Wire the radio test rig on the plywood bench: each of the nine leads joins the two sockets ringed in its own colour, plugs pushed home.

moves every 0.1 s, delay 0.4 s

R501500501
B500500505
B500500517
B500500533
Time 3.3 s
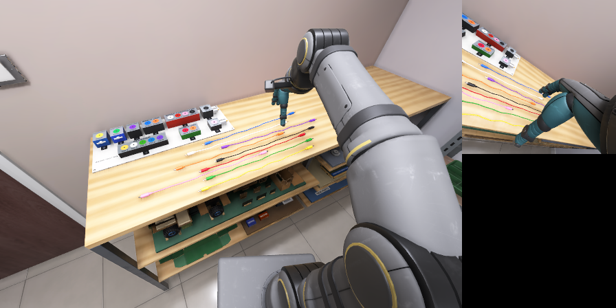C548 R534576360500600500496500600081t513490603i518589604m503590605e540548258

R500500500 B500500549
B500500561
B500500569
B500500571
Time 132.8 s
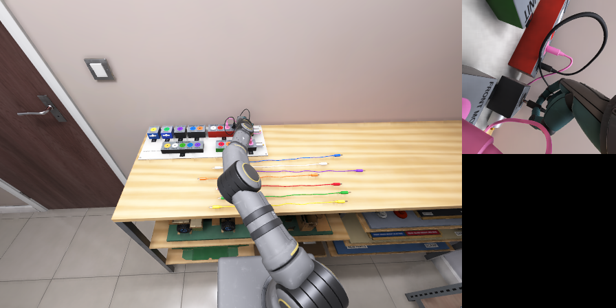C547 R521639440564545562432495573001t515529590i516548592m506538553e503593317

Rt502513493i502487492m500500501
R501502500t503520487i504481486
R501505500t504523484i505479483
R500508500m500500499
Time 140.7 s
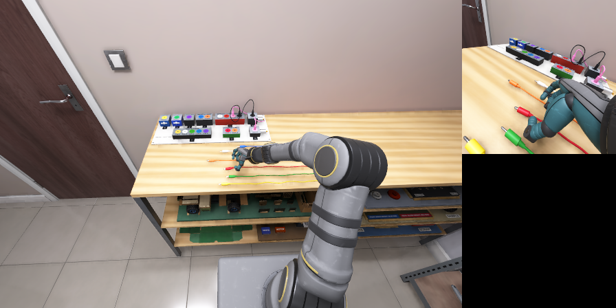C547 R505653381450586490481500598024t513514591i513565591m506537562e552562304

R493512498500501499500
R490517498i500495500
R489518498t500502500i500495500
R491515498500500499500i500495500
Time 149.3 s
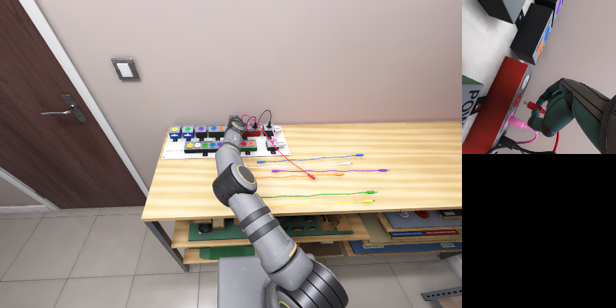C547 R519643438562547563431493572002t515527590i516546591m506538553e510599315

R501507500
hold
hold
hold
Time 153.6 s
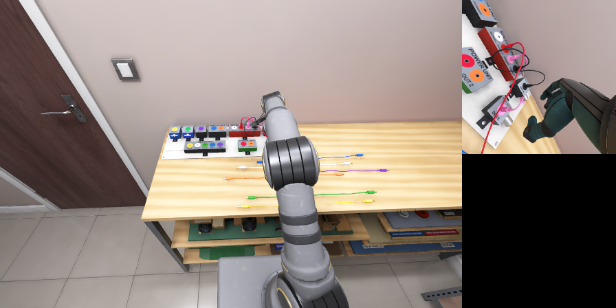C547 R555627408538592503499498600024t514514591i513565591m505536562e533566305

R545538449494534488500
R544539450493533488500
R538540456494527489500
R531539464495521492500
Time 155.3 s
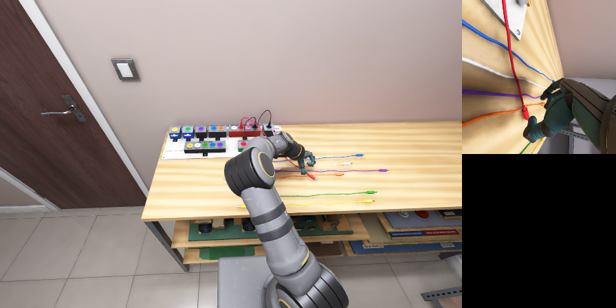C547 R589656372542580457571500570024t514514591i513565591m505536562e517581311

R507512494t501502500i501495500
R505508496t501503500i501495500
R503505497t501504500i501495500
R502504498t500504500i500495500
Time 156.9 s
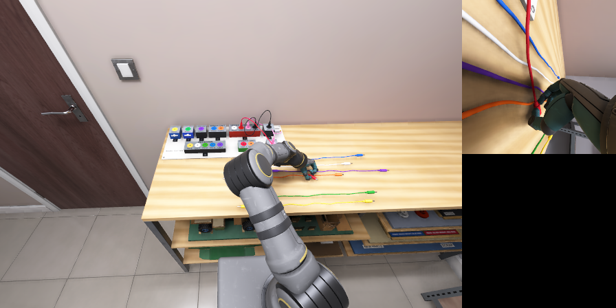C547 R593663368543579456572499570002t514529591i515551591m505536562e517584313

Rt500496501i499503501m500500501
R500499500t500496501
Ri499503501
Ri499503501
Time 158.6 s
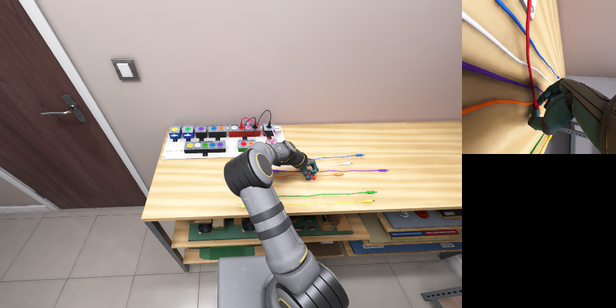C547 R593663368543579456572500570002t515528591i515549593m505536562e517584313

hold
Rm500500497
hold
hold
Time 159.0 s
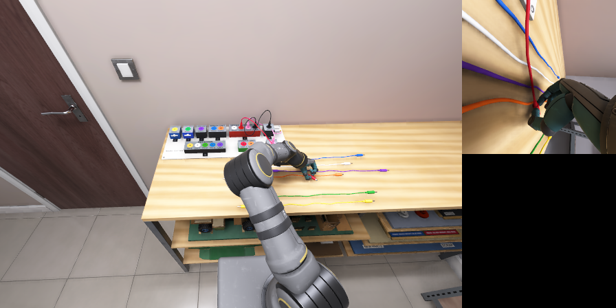C547 R593663367543579456572500570001t515528590i515548592m505536559e517584313

R501493500m500500498
R501484500
R501473500
R501467500m500501498
R500467500
R500472500
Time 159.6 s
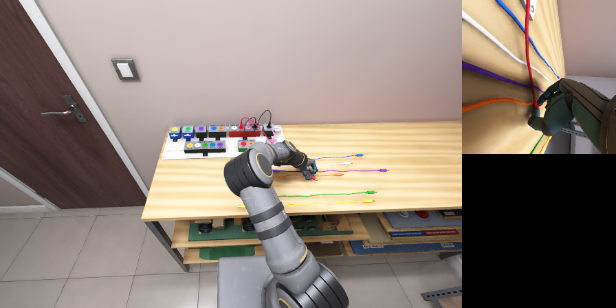C547 R593662368543579456572500570001t515528590i515548592m505536555e517583312

R500481500
hold
hold
hold
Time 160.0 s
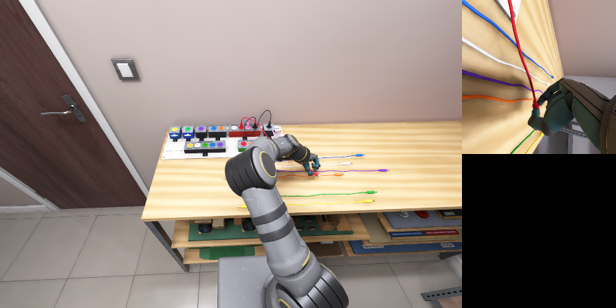C547 R593653367543579456572500570002t515528590i515548592m505537553e518578309

hold
R500490500
R499481501500499501500
R492473506503496506500
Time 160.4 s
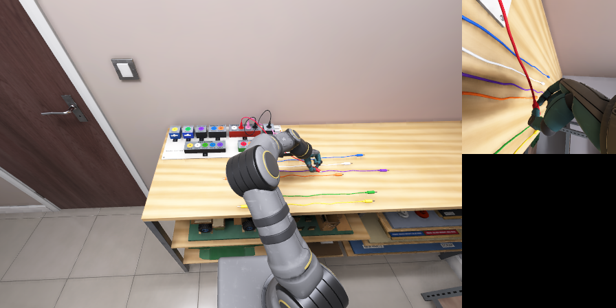C547 R592649367543579456572500570002t515528590i515548592m505537553e518576308

R484471511506493512500
R474476518510489518500
R467483522513485523500
R462488525514483527500
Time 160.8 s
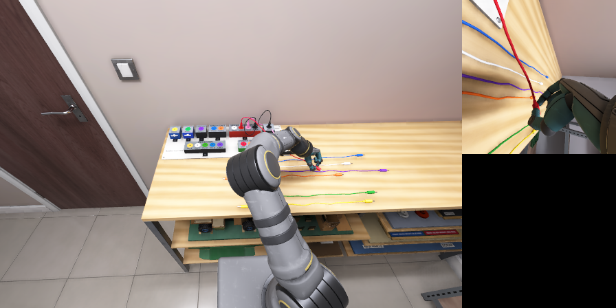C547 R592645368542580457571500570002t515528590i515548592m505537553e519574306

R460490526515482529500
R458490527515482530500
R456489526515483530500
R455488525515484531500
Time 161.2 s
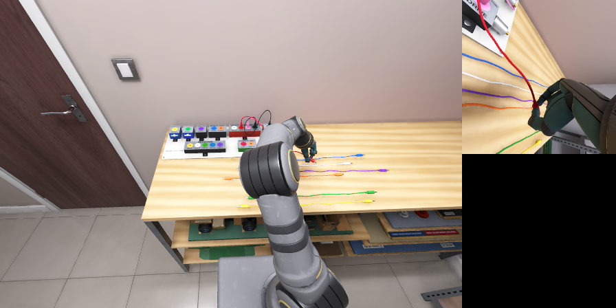C547 R584640373531590469562505578002t515528590i515548592m505537553e524566301

R453487524515484531500
R451486523514485532500
R449486523514487533500
R448485523513489534500
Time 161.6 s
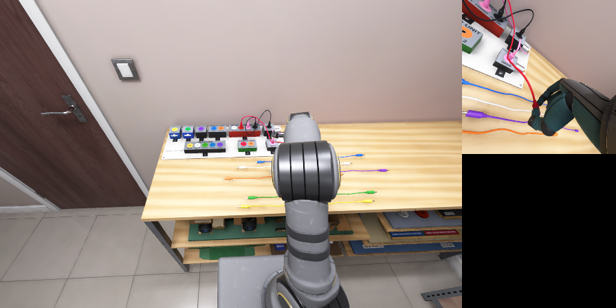C547 R570637382505599487544510589002t515528590i515548592m505537553e535559295

R447485524513492535500
R446486526514496536500
R447489529514501536500
R449496533514509533500e509512518
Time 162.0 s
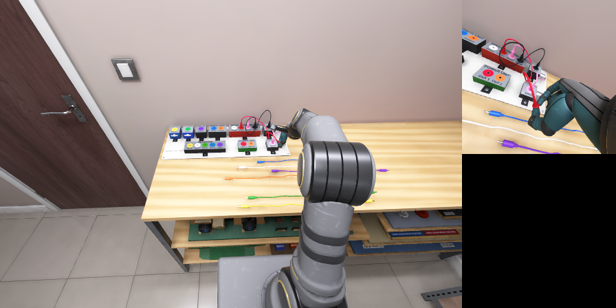C547 R553633389473596499526508596002t515528590i515548592m505537553e544557293

R454507536513515530500e505515522
R463521533511517523500
R473532528507516516500
R483541521504512510500
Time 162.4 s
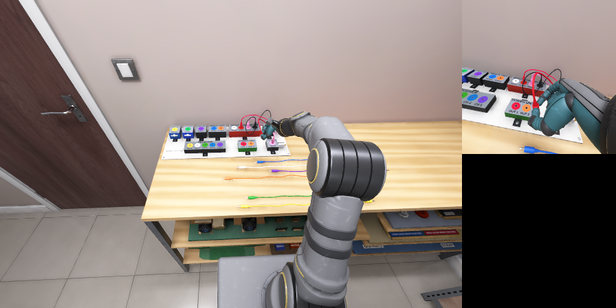C547 R535629397440579509520503598002t515528590i515548592m505537553e550558296

R489544515502508506500
R493541510
R496534507
R498522504
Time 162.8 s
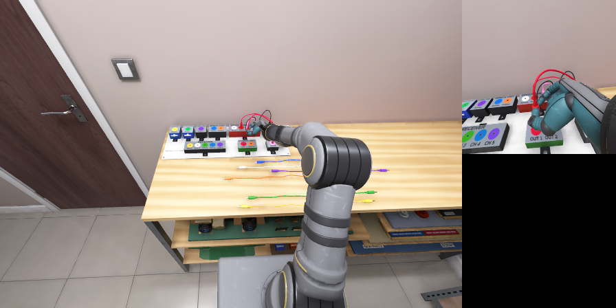C547 R523633407426561528535499594002t515528590i515548592m505537553e551563303

R499512502500501500500
hold
hold
hold
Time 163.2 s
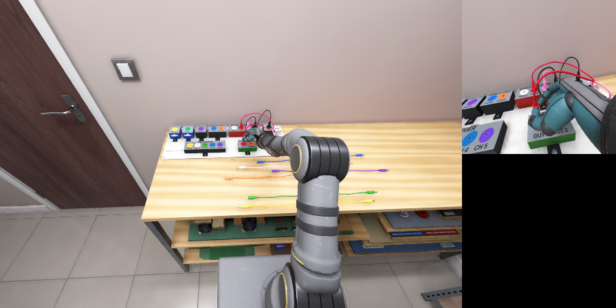C547 R521645411425558532539499592002t515528590i515548592m505537553e549570310

hold
R501503500498500498500
R502506500497500496500
R502509500497500496500
R501509499498500497500
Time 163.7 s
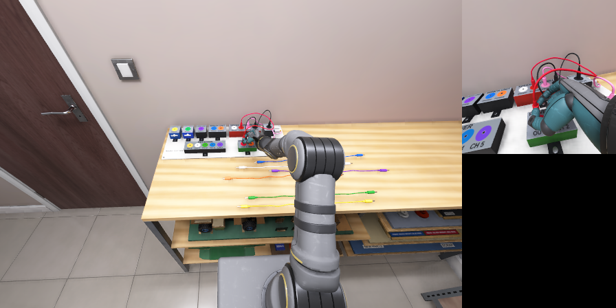C547 R520647411425558533540499592002t515528590i515548592m505537553e548572312

R501507499
hold
hold
R500502500
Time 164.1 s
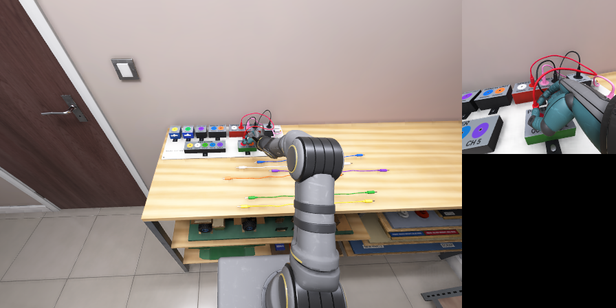C547 R521649411427561532540500592002t515528590i515548592m505537553e548572312

hold
hold
Rt501514492i503487492m500500501
R500502500t503522486i505481486
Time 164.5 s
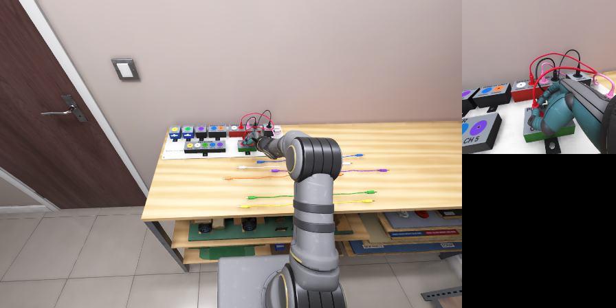C547 R521650411428562531540500592002t515528590i515548591m505537553e548572313

R500505500t503524484i505479484
R500509500m500501499
R500512501t503524483i505479483
R500511501t503520487i504483487
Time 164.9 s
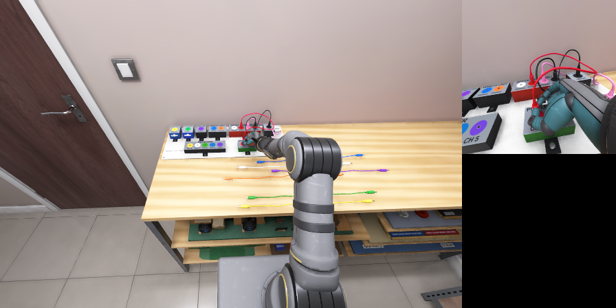C547 R521650411428562531540500592002t515528590i515548591m505537553e548572313

R500507500
Rt503520486i504482486
Rt504520484i505481484
Rt504521484
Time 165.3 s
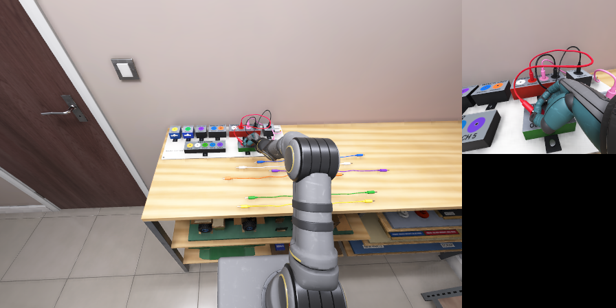C547 R521653411428562531540500592000t515534588i516542589m505538553e547573313

Ri505480484
Rt503519486i504482486m500500499
Rt502515489i503486489m500501498
Rt502512492i503490492
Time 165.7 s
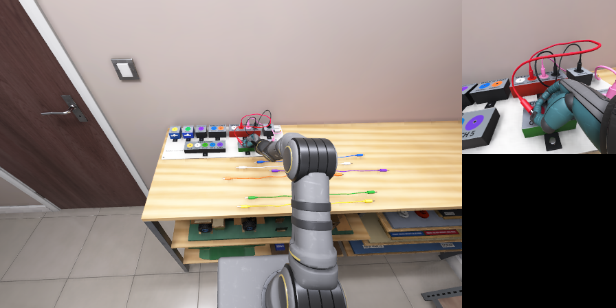C547 R520654411428562531540500592000t515535590i516542590m505538553e547574314

Rt501507495i502494495m500501498
Rt500502498i501498499m500501498
Rt500500499i501501500m500499500
Rt499498499i500502500m500499502
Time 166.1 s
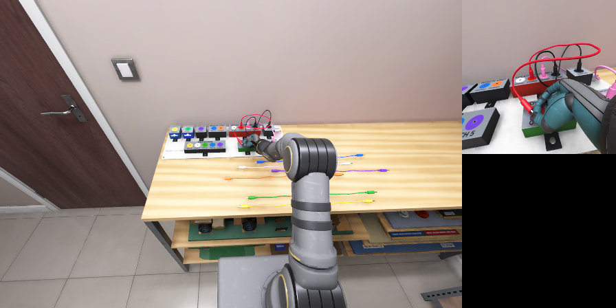C547 R520655411428562531540500592000t515535590i516542591m505539551e547574314

Rt499494500i499507501m500499504
Rt499490501i498511501m500497508
Rt500491501i498511501m500499507
hold
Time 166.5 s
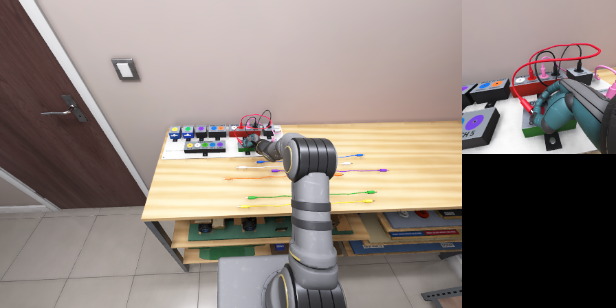C547 R520654411428562531540500592000t515534590i517543591m505539550e547574314

Ri500503500m500500505
R500498500t501500500i500500499m500500504
R499496499t500501500i500499500
hold
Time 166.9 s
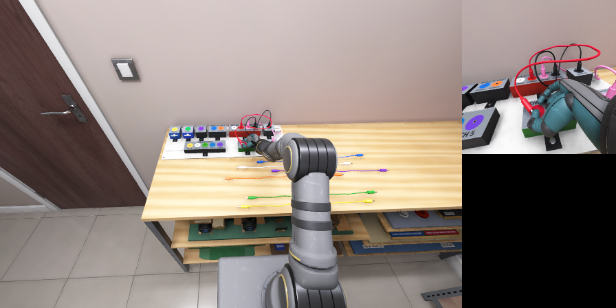C547 R520654411428562531540500592008t514524590i515554592m505536558e547574314

R499497499
Rt500501500i500499500
hold
R500499500
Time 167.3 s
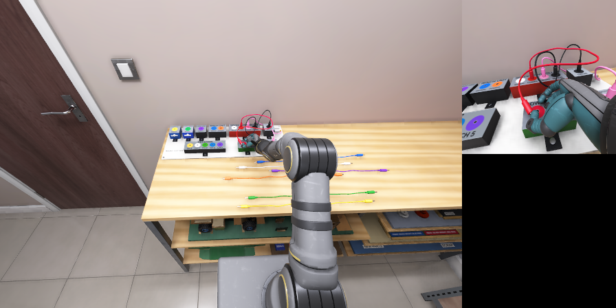C547 R520654411428562531540500592009t515524590i515555592m505537562e547574314

hold
hold
hold
hold
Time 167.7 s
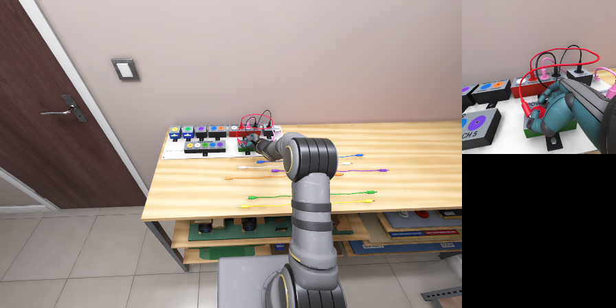C547 R520654410428562531540500592008t515525590i515554592m505537562e547574314

hold
hold
hold
hold
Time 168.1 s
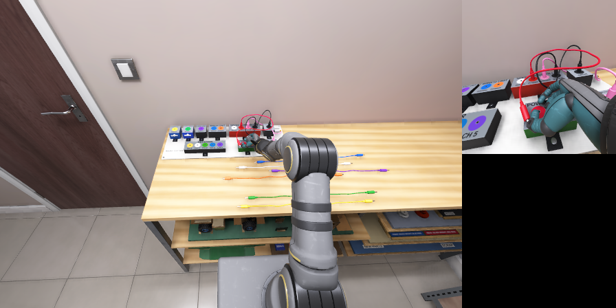C547 R520653410428562531540500592008t515525590i515554592m505537562e547574314

hold
hold
hold
hold
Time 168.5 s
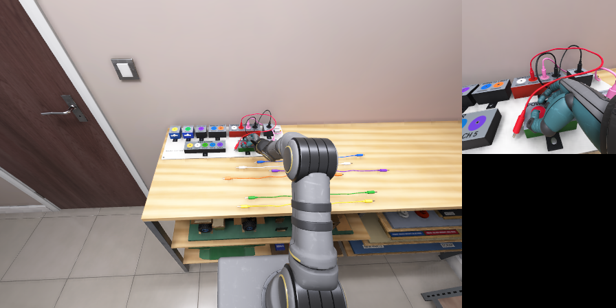C547 R520653410428562531540500592008t515525590i515554592m505537562e547574314

Rt500502500i500497500
Rt500504500i500495500
R500500500i501495500
Rt500503500i501495500
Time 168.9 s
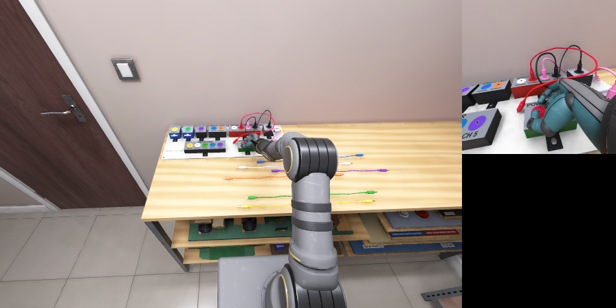C547 R520653410428562531540500592008t515525590i515554592m505537562e547574314

Ri501495500
Ri500495500
Rt500503500i500495499
Rt500504500i501495499
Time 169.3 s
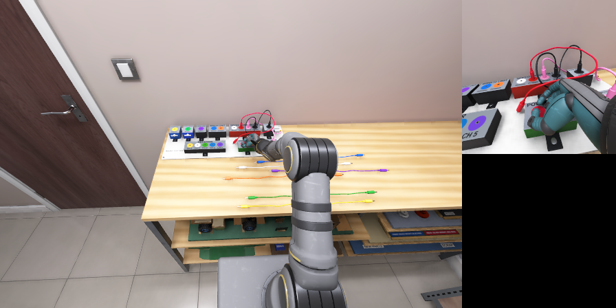C547 R520653410428562531540500592003t515528590i515550592m505537562e547574314

Rt500504500i501495499
Rt500504500i501496499
Rt500504500i500496499
Rt500505500
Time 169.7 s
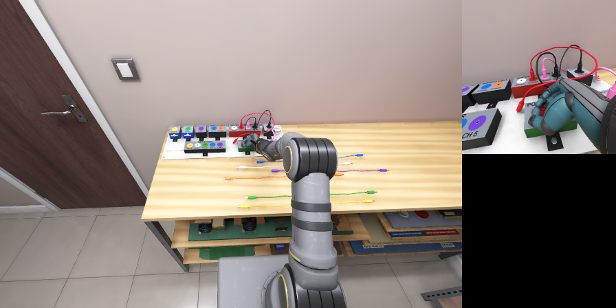C547 R520654411428562531540500592000t515530590i516544592m505537562e547574314

R500500501t500506499
R500501501
R500503501t501507498
Rt501503498i501498498
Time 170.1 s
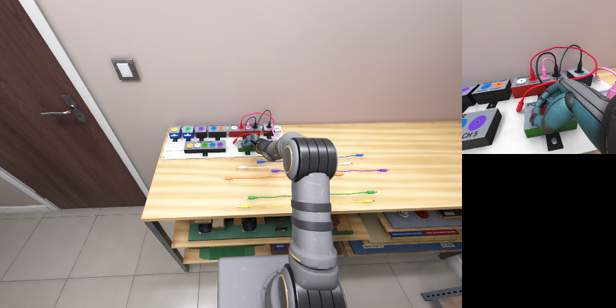C547 R520654410428562531540500592000t514533591i516542592m505537562e547574314

Rt501505496i501495496m500500499
Rt502508495i502492494m500500497
Rt502511493i502489492
Rm500500497
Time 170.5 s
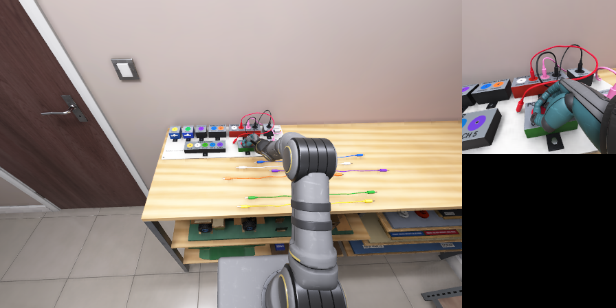C547 R520654411428562531540500592000t514535592i516542593m505537562e547574314

Rm500500497
hold
Rm500500497
hold
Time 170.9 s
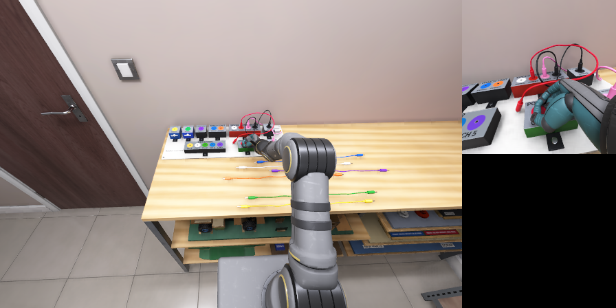C547 R520654411428562531540500592000t514535591i516542592m505537560e546574314

Rm500500498
Rm500500498
Rm500500498
Rm500501498
